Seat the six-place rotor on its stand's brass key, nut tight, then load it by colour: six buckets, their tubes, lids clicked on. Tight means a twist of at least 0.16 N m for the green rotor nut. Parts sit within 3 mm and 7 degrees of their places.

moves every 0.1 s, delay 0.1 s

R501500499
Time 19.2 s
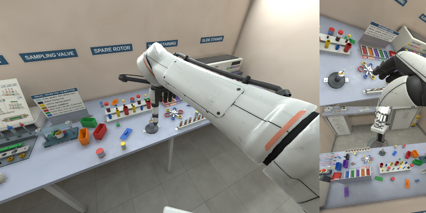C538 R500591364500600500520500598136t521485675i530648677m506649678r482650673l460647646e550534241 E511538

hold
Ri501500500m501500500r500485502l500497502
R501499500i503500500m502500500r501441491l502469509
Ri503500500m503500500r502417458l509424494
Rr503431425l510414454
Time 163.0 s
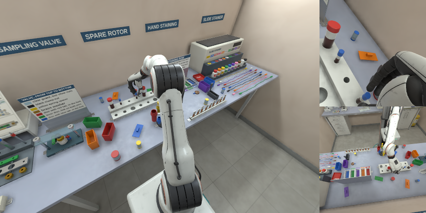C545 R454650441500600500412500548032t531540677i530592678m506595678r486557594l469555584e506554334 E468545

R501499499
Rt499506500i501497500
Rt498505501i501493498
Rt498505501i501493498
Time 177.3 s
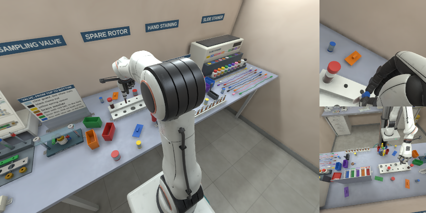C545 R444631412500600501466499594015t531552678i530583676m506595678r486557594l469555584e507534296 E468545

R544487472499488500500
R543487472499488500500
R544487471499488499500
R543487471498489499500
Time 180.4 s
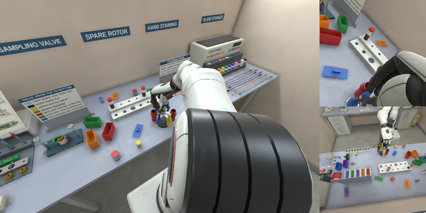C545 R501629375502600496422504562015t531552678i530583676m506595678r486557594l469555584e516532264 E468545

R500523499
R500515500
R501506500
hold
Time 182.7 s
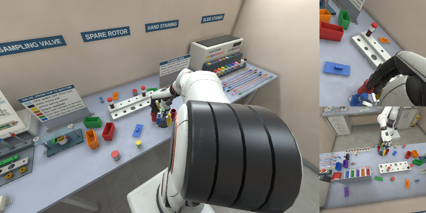C545 R501635376502600497422504562042t522535677i533598678m509599678r486557594l469555584e516531266 E468545

R487484528500506500500t500499500m500501500
R482495540501508500500
R480501545501509500500
R479501545502510500500
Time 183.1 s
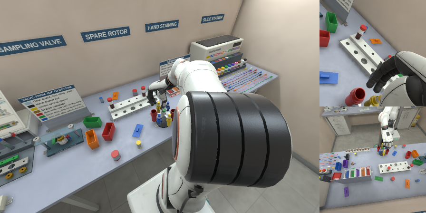C545 R496628387502600496427504569048t521532676i533601678m509601678r486557594l469555584e517531273 E468545

R479500545502510501500
R479500545502510501500
R479501546503510500500
R479501546503509500500
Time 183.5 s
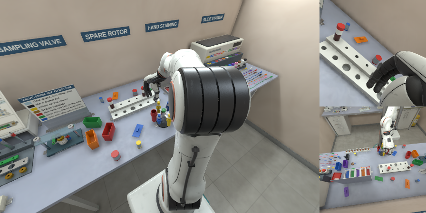C545 R487629407502600496438504579048t521532676i533601678m509601678r486557594l469555584e517532289 E468545

R479500545503509501500
R479500545503510501500
R479500546503510501500
R479500545503509501500
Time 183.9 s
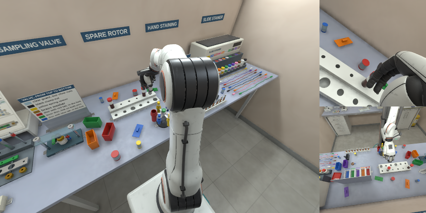C545 R477629427501600497450503587048t521532676i533601678m509601678r486557594l469555584e513536304 E468545

R480501541502509500500
R484503534502508500500
R490507521502505501500
R496509510
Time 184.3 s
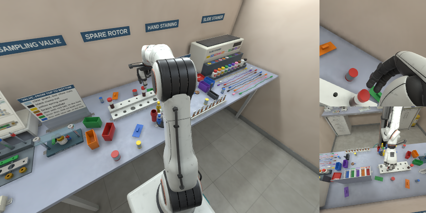C545 R469630445501600498462502592048t521532676i533601678m509601678r486557594l469555584e508543319 E468545

R500506503502501500500
hold
hold
hold
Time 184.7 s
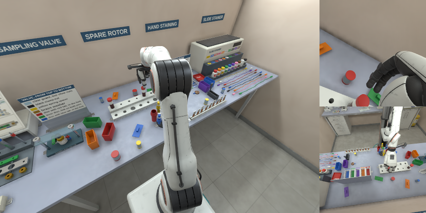C545 R468632448500600499464501593048t521532676i533601678m509601678r486557594l469555584e507544321 E468545

R500499499
hold
hold
R500498498
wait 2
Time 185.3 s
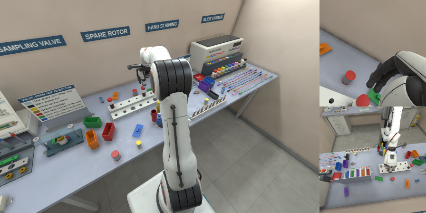C545 R468632447500600500464500593048t521532676i533601678m509601678r486557594l469555584e507544321 E468545

hold
R501504499
R501508499
R501514500500500501500
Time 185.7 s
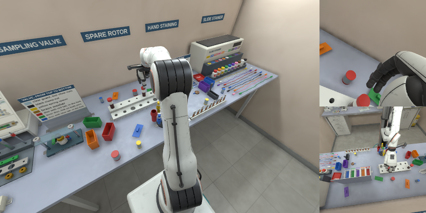C545 R468633447500600500464500593048t521532676i533601678m509601678r486557594l469555584e507544321 E468545

R500517500
R501516499
R500510498
R501504499
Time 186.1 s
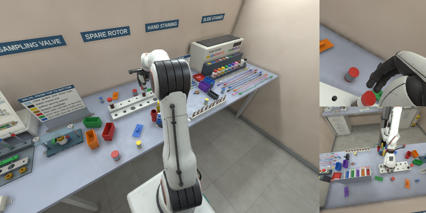C545 R468640447500600500464500593048t521532676i533601678m509601678r486557594l469555584e507545322 E468545

hold
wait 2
Rt500505500i500495500m500495500
R500499499
Ri500495500m500495500
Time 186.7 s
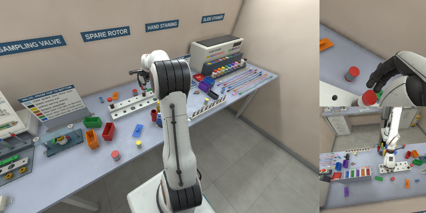C545 R468641448500600500464500593046t521533676i534599678m509600678r486557594l469555584e507545323 E468545

Rt500504500i500495500m500495500
Ri500495500m500495500
Rt500504500i500495500m500495500
Rt500504500i500495500m500495500
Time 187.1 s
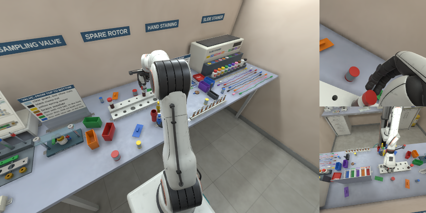C545 R468641448500600500464500593033t521538676i534592678m509593678r486557594l469555584e507545323 E468545

Rt500504500i500495500m500495500
Rt500499500i500499500m500495500
Rt501508498i499496498m500497498r500500499l501500499
Rt502519495i499492497m499493496r500500496l501501496
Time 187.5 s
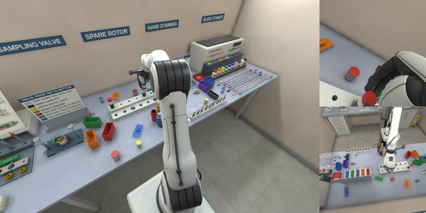C545 R468641448500600500464500593027t521540677i534588679m509588679r486557594l469555584e507545323 E468545

Rt502527492i498489496m499491495
R500495499m499490496r500500496l501501496
R500489499i498488497m500489496r500500496l501501496
R501479499r500500496
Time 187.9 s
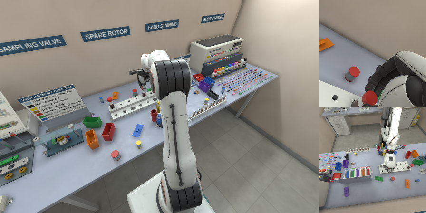C545 R468641447500600500464500593024t521542676i533588678m509588677r486557590l470556580e507545322 E468545

R501468498r500501496l500501497
R505464488500496500500r500501496l500501497
R511470471500490500500
R517479458500487500500r499501496l500501497
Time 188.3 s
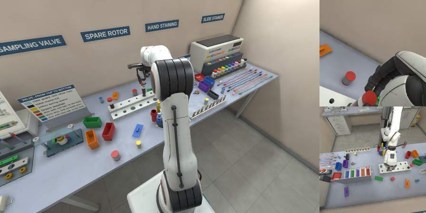C545 R468629446500600500462500592024t521542676i534588678m509588678r486558584l470558576e508542318 E468545

R518483454500485500500
R518484452499484500500
R518485453498485500500r500502498l500501499
R519485452498485500500
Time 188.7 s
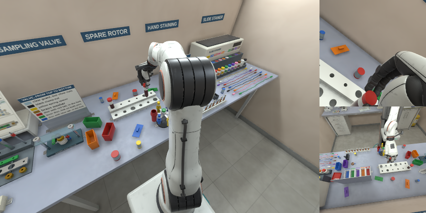C545 R475621427500600502443499582024t521542676i534588678m509588678r486559581l469559573e514535302 E468545

R518485452498484500500
R518485451498484500500
R519485453498485500500
R518485455498485500500
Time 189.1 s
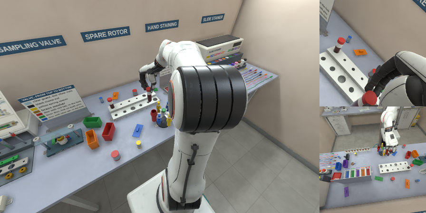C545 R483615406500600502425499567024t521542676i534588678m509588678r486560580l469560572e517531286 E468545

R517487457498486500500
R513492467498489499500
R508499479497493499500
R504503490497496500500
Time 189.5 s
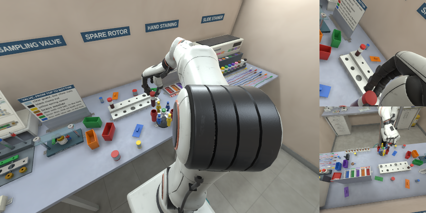C545 R490609389500600503414498551024t521542676i534588678m509588678r486560580l469560572e517531273 E468545

hold
hold
hold
hold
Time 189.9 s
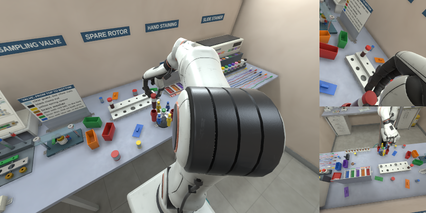C545 R491610386499600501412499548024t521542676i534588678m509588678r486560580l469560572e517531273 E468545

hold
hold
R501500500
hold
R500500499
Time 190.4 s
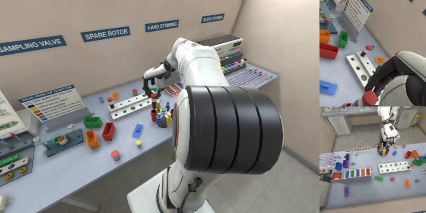C545 R491610386500600500412500548024t521542676i534588678m509588678r486560580l469560572e517531274 E468545

hold
R500500500
R500504500499500500500
R499509500
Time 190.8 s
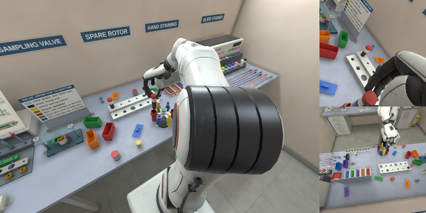C545 R491611386500600500412500548024t521542676i534588678m509588678r486560580l469560572e517531274 E468545

R498513501499500501500
R498514501499500501500
R500516500
R500518499
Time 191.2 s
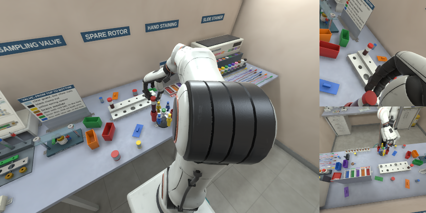C545 R490617387499600498412500548024t521542676i534588678m509588678r486560580l469560572e518531276 E468545

R501524500
R500530500
R501533499
R501530499
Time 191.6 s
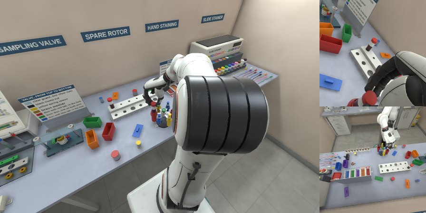C545 R491628387499600498412500548024t521542676i534588678m509588678r486560580l469560572e518531279 E468545

R501522499
R500515499
hold
R500501500
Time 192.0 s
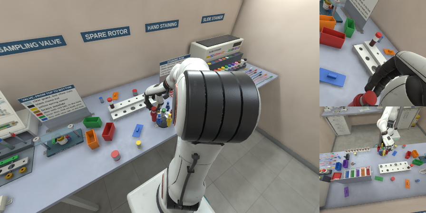C545 R491638386499600498412500548024t521543676i534588678m509588678r486560580l469560572e518531283 E468545

hold
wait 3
Rt501512497i499493498m499494498
R500498499t500499500i500499500m500499500
Ri500501500m500501500
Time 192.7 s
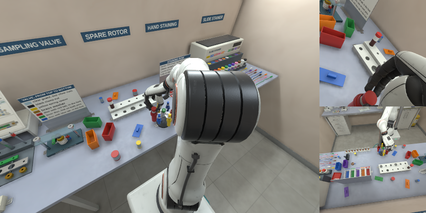C545 R491638387499600498412500548025t521542676i534588678m509588678r486560580l469560572e518531283 E468545

R500498500t500499500i500502500m500502500
R500494500t500499500i500503500m500503500
R499486500500501500500t500498500i500503500m500503500
R494475501500502500500t500492500i500509500m500509500r500500504l501497503
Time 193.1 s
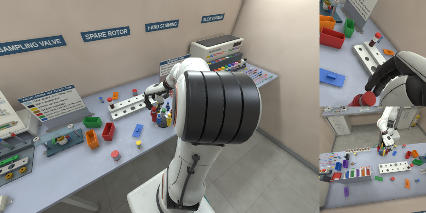C545 R491636387499600498412500548030t521540676i534591678m509591678r486560580l469560572e518531282 E468545

R486471504500504500500t500492500i500510500m500509500r500498505l500498504
R471480509500509500500t500495500i500507500r500496506l501497508
R458495513500513499500r500498508l500500505
R451503516500515499500l501500503
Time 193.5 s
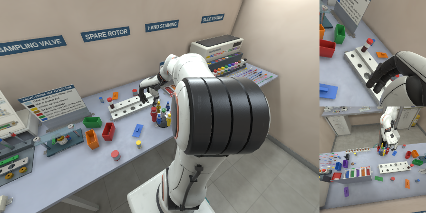C545 R481626390499600498418500557047t521532676i534601678m509600678r486557586l469556579e517531279 E468545

R450504516501516500500r500501505l501500502
R451504516502516501500r500500503l500500502
R451503516502516501500r500500503l500500502
R453504515502515500500l500500502
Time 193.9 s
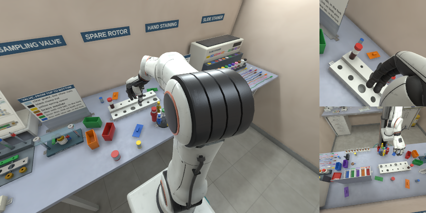C545 R460628397500600497433502574047t521532676i534601678m509600678r486557592l469557582e516531283 E468545

R455503514502514500500
R456503514502513501500l501499501
R455504514502513500500l501499501
R454505514501514500500
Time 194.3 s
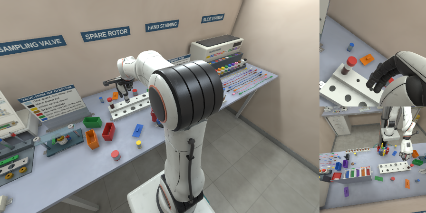C545 R441629404500600498450501587047t521532676i534601678m509600678r486557594l470556584e510533291 E468545

R452504516501515500500l500500501
R454504515502515500500
R457504514502514500500
R465503511502511500500
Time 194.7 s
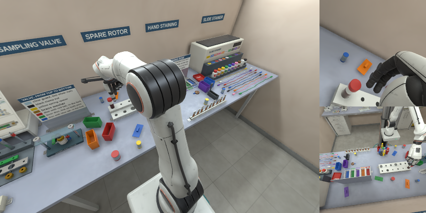C545 R420631410500600499471501596047t521532676i534601678m509600678r486557594l470556584e498537302 E468545

R477503507501507500500
R489501503501504501500
hold
hold
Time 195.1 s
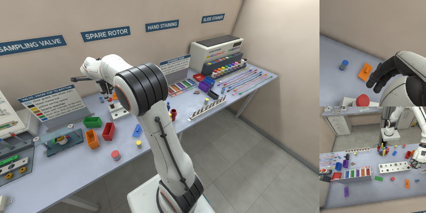C545 R411632413500600500481500598047t521532676i534601678m509600678r486557594l470556585e490542307 E468545

R501500500
R501500500
R501502499
R502505499
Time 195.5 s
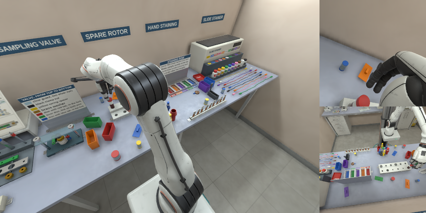C545 R411633413500600500481500598047t521532676i534601678m509600678r486557594l470556585e490542307 E468545

R502511499
R501516499500499500500
R501516499
R501512500500500500500
